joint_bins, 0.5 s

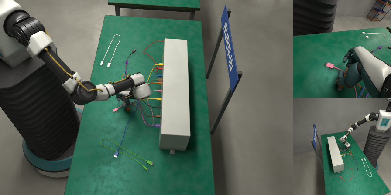R joints -7 53 75 94 -90 -88, 227 -463 33, -28 8 -96, 25 97 1, 16, tips 17 25 107, 17 69 108, 6 44 74, -10 40 66, -21 39 59. Torso joints 439. Base. Camera -389 -1089 1344, 46 34 -82, 62 -78 3

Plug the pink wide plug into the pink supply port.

121 123 130 122 128 117 42 128 128 128 128 128 128 128 128 128 128 128 128 128 128 128 128 128 128 128
